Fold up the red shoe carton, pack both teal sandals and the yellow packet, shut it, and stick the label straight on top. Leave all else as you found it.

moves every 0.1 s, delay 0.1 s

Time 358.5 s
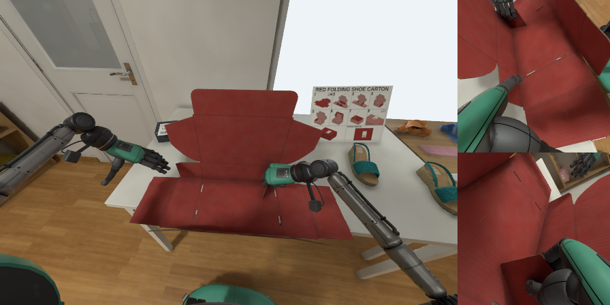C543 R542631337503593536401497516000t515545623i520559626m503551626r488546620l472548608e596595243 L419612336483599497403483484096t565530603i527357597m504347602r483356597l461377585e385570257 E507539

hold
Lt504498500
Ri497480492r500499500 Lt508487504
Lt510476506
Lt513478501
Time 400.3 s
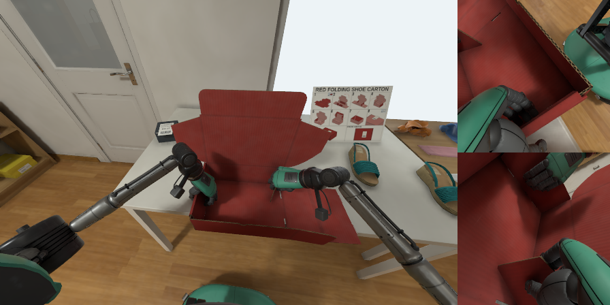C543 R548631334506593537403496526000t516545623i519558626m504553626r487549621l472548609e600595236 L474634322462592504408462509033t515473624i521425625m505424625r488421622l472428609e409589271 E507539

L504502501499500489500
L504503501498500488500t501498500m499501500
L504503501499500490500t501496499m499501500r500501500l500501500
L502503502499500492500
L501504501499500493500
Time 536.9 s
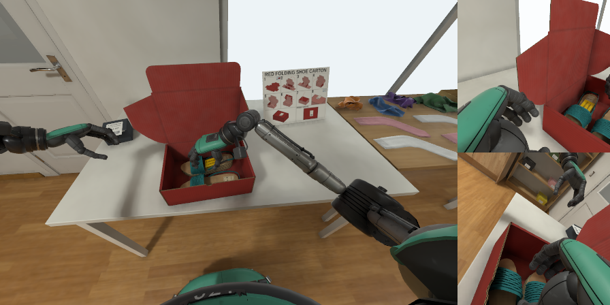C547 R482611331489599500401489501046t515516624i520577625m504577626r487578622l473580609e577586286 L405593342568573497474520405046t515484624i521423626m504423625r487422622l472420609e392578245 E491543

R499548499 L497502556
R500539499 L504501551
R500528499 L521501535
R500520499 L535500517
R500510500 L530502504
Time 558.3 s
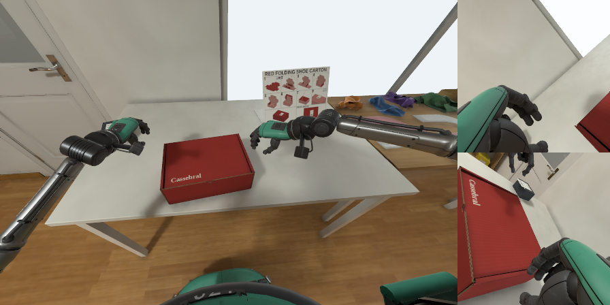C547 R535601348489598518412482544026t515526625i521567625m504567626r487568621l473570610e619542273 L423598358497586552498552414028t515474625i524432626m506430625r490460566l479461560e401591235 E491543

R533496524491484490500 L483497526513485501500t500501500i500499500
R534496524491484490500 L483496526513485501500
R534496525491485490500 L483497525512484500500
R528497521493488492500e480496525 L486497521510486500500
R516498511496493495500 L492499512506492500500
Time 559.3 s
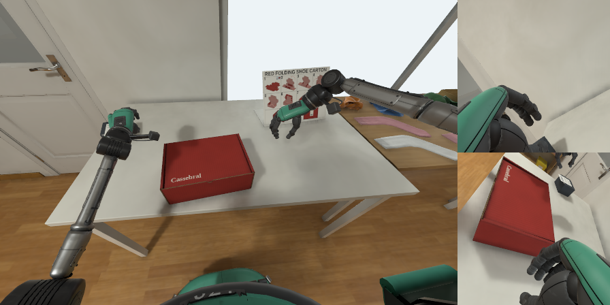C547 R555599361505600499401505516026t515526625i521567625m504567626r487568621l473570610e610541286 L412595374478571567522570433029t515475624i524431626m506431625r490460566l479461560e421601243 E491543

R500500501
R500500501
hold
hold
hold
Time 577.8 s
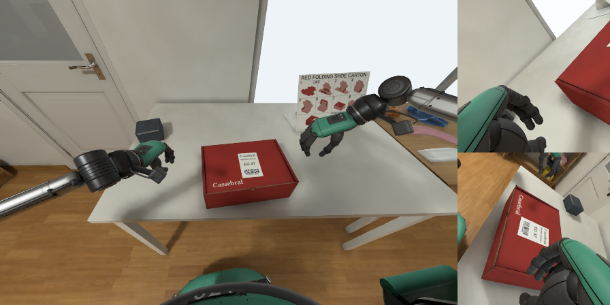C547 R578591333505600500402505517026t515526625i521567625m504567626r487568621l473570610e627537254 L453602328506597525481526405016t515469624i524438625m506438625r490460566l478461560e380559237 E491543

hold
hold
hold
hold
hold
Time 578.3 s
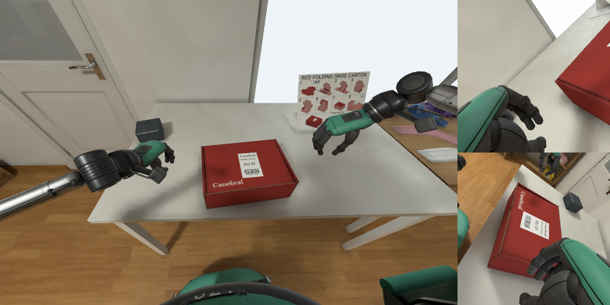C547 R581590332505600499402505517026t515526625i521567625m504567626r487568621l473570610e627537254 L453602328506597525481526405016t515469624i524438625m506438625r490460566l478461560e380559237 E491543

hold
R499499499
hold
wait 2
R480507503
R458513506
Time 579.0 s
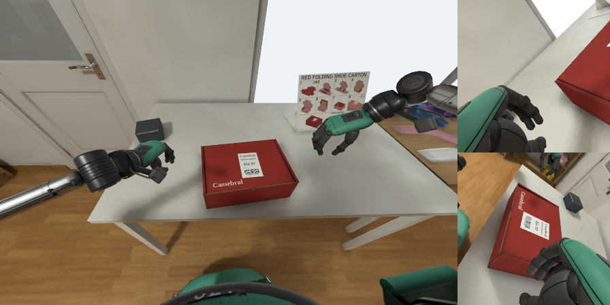C547 R581590332505600499402505517026t515526625i521567625m504567626r487568621l473570610e627537254 L453602328506597525481526405016t515469624i524438625m506438625r490460566l478461560e380559237 E491543

R445517508
R445516508e490504529
R446516507e487502531
R446515507
R447516506
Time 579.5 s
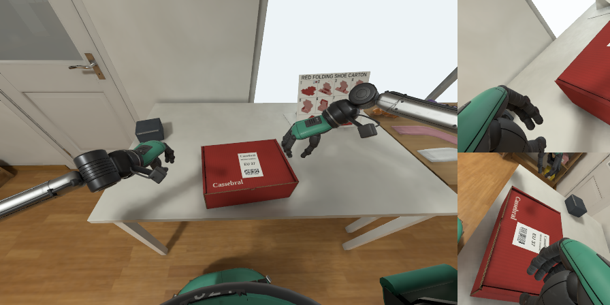C547 R554598336505600499402506516026t515526625i521567625m504567626r487568621l473570610e621539270 L453603328506597525481526405016t515469624i524438625m506438625r490460566l478461560e380559237 E491543

R448517506
R452517506
R458517505e480503527
R464518504e481504523
R470518503501500500500
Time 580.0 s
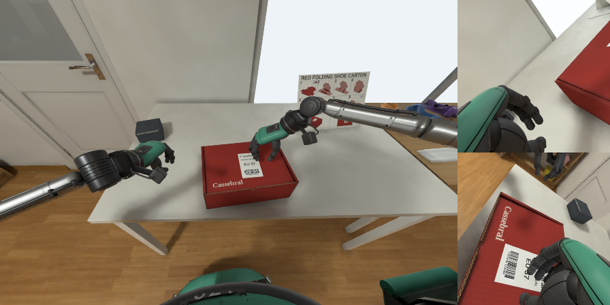C547 R530607339505600499401505516026t515526625i521567625m504567626r487568621l473570610e611541284 L453602328506597525481526405016t515469624i524438625m506438625r490460566l478461560e380559237 E491543

R479517501
R488516500
R495514500
R499513500
R501509500
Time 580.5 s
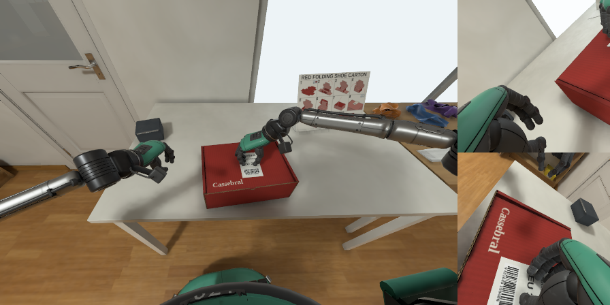C547 R522614340505600499401505516025t515526625i521566625m504566625r487568621l473570610e607544289 L453602328506597525481526405016t515469624i524438625m506438625r490460566l478461560e380559237 E491543

hold
R505508500i500502501m500503501
R507508500i500503501m500504501
R509508501
R509509501m500504501
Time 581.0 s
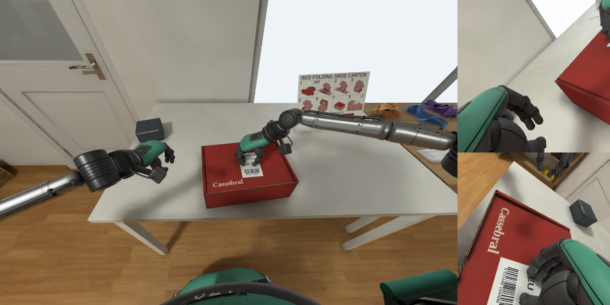C547 R523614340504600500401504516026t515526625i521567625m504567625r487568621l473570610e608545288 L453602328506597525481526405016t515469624i524438625m506438625r490460566l478461560e380559237 E491543

R508509501i499501501m500503502
Ri499499501
Rm500500502
Ri499497500m500500501
Rm500499501
R504506502i499497500
R503500502i499496500
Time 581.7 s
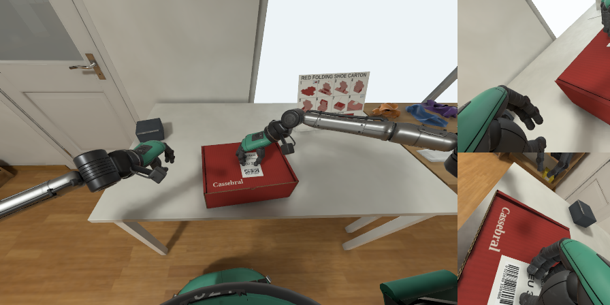C547 R523614340503600500401503516028t515526625i521569626m504569626r487568621l473570610e608545288 L453602328506597525481526405016t515469624i524438625m506438625r490460566l478461560e380559238 E491543

R501494505i499496499m499499500
R500490509i500498499m499499500
R500491515i500501499
R502496522i501502500m500499499
R502502521e489499510
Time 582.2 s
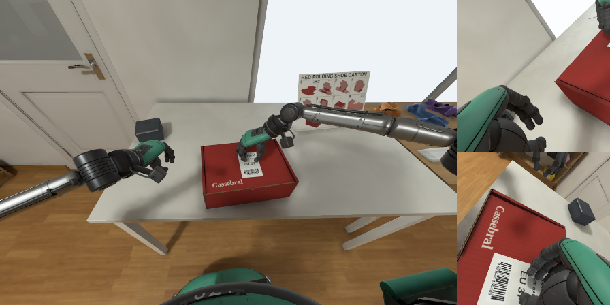C547 R524611345505600499401505516026t515526625i520566625m503568626r487568621l473570610e605544290 L453602328506597525481526405016t515469624i524438625m506438625r490460566l478461560e380559237 E491543

R502509513
R501513505
R501514500
R501512499
R502512499m501502501
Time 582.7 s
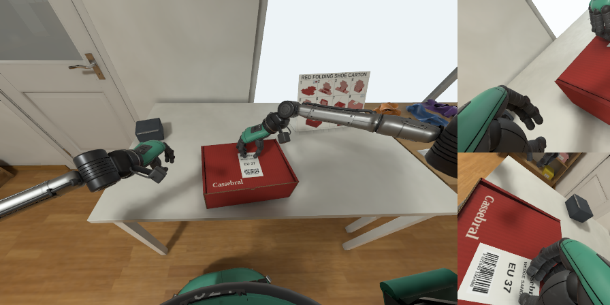C547 R524614350504600500401504516024t515526625i521565625m504565624r487568621l473570610e603545292 L453602328506597525481526405016t515469624i524438625m506438625r490460566l478461560e380559237 E491543

R502507499i500503501
R503499499i500504502m500504502
R503493495i500505502m500504502
R503490488
R503491478i500500499m500501500
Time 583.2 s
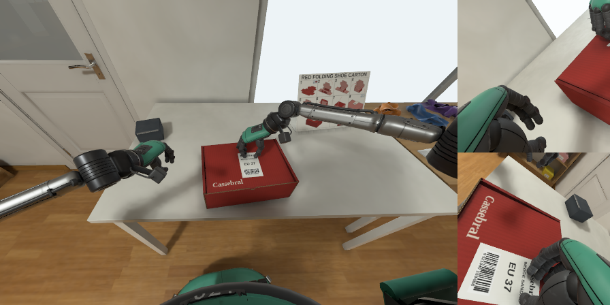C547 R524613348505600499401505516028t515526625i521569626m504569626r487568621l473570610e605544290 L453602328506597525481526405016t515469624i524438625m506438625r490460566l478461560e380559237 E491543

R505495470m500499499
R506499466i500498499
R506501466
R504505472m500499500
R502510483e506498493
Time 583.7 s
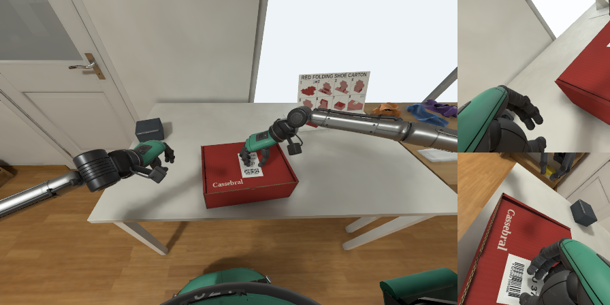C547 R527611333505600500401505516027t515526625i521567625m504568625r487568621l473570610e613543282 L453602328506597525481526405016t515469624i524438625m506438625r490460566l478461560e380559237 E491543

R501514493
R500515499
R500513500
R502512500i500502501
R503507500i500504502m500504502
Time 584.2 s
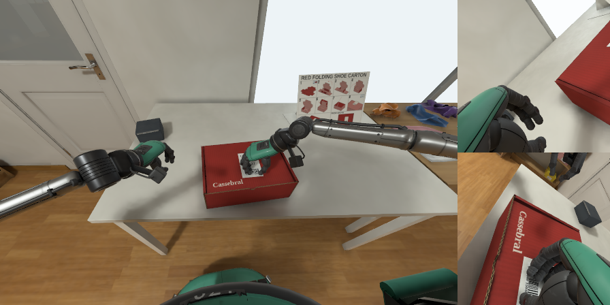C546 R527615331504600500401504517023t515526625i521564624m504564624r487568621l473570610e613544282 L453602328506597525481526405016t515469624i524438625m506438625r490460566l478461560e380559238 E491543

R503499500
R503488500i500505502m500505502
R501476500
R508468500i499500500m499500500
R522467500i500498500m500499500
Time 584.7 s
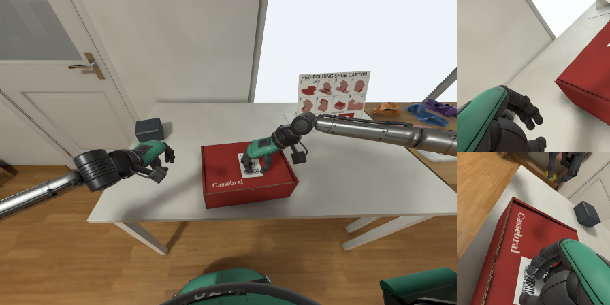C547 R527609330505600500401505516028t515526625i521569626m504569626r487568621l473570610e615541279 L453602328506597525481526405016t515469624i524438625m506438625r490460566l478461560e380559237 E491543

R538471501i500498499m500498499
R549479502
R555485503m500499500
R557487503
R557487503
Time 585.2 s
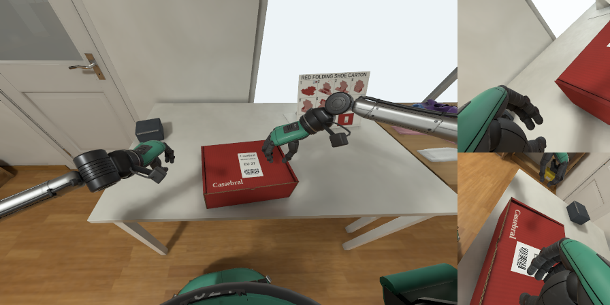C547 R549597331505600500401505516026t515526625i521567625m504567625r487568621l473570610e624538265 L453602328506597525481526405016t515469624i524438625m506438625r490460566l478461560e380559237 E491543

R557487502
R557487503
R557487503
R545490502
R523495501
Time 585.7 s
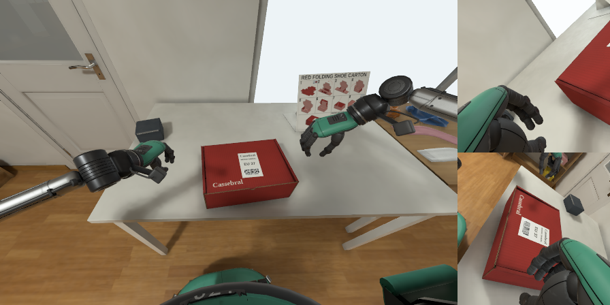C547 R578590333505600500401505517026t515526625i521567625m504567626r487568621l473570610e627537254 L453602328506597525481526405016t515469624i524438625m506438625r490460566l478461560e380559237 E491543

hold
hold
hold
hold
hold
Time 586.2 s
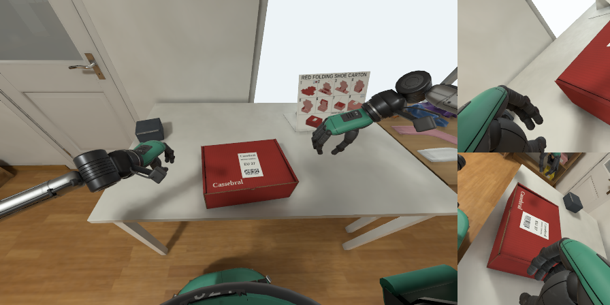C547 R581590333505600499402505516026t515526625i521567625m504567626r487568621l473570610e628537254 L453602328506597525481526405016t515469624i524438625m506438625r490460566l478461560e380559237 E491543

hold
hold
hold
hold
hold
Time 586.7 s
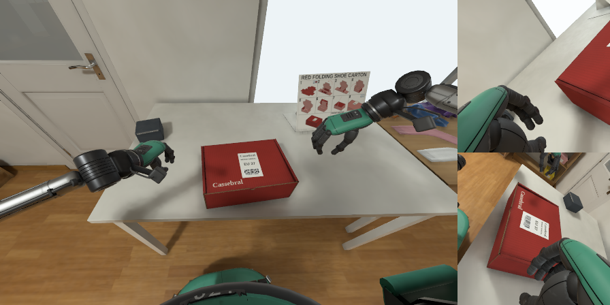C547 R581590333505600499402505516026t515526625i521567625m504567626r487568621l473570610e627537254 L453602328506597525481526405016t515469624i524438625m506438625r490460566l478461560e380559237 E491543

hold
hold
hold
hold
hold
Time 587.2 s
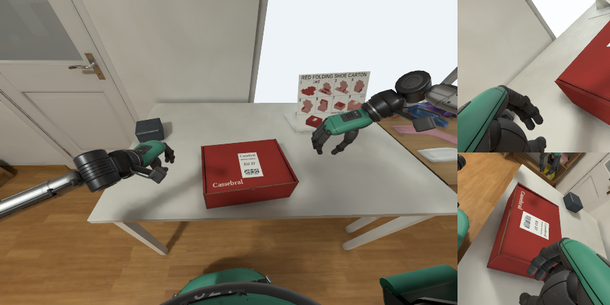C547 R581590333505600499402505516026t515526625i521567625m504567626r487568621l473570610e627537254 L453602328506597525481526405016t515469624i524438625m506438625r490460566l478461560e380559237 E491543

done
